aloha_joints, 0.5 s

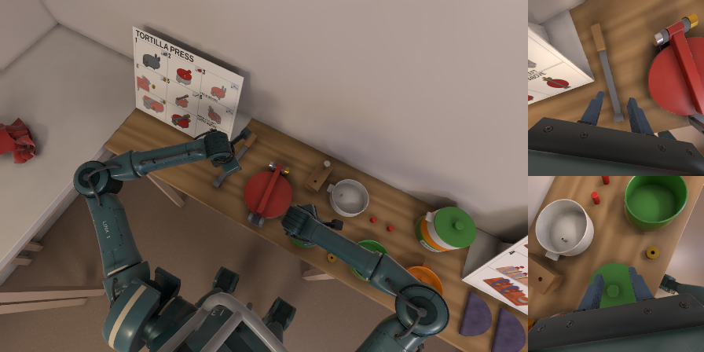R joints 116 15 -111 104 -87 91 139, 444 -86 73, 27 -37 -89, -82 -58 0, 44. L joints 109 53 -99 102 90 -86 15, 505 261 103, 24 5 -97, -54 -82 -18, 42. Torso joints 306. Base. Camera 217 4 923, 33 16 -93, 47 -88 2
[1.901, 0.920, -1.735, 1.787, 1.567, -1.505, 0.258, 0.38, 2.025, 0.253, -1.944, 1.820, -1.510, 1.593, 2.426, 0.40, 0.306, 0.000, 0.000, 0.000]

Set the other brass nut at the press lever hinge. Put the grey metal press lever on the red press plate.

[1.864, 0.941, -1.771, 1.686, 1.729, -1.593, 0.611, 0.38, 2.132, 0.195, -2.129, 2.307, -1.793, 1.740, 2.713, 0.40, 0.306, 0.000, 0.000, 0.000]
